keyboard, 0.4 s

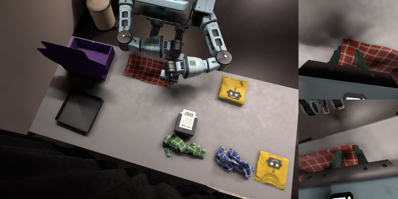R 113 1303 665, 1 100 0, 95 0 -31, 41. L 77 1305 531, 0 100 1, -97 0 26, 41. Base. Camera 2142, -4 95 30, 100 4 0

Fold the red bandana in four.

R> d5 f2 s2 q1 L> a1 f1 w1 e1
